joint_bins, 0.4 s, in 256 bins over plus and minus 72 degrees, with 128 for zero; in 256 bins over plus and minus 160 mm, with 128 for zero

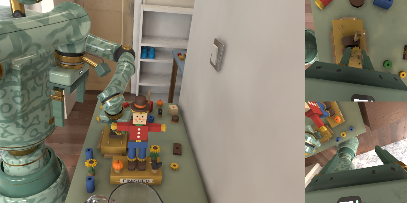R joints 139 58 -105 125 -98 118 -154, 361 -243 324, -9 0 -100, 0 -100 0, 110. L joints 90 2 -101 92 124 -130 43, 421 29 74, 4 41 -91, 100 -10 0, 31. Torso joints 270. Base. Camera 604 -717 635, -7 88 -48, 99 12 8

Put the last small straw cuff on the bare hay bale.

128 128 128 128 128 128 128 255 128 128 128 128 129 128 128 100 128 128 128 128
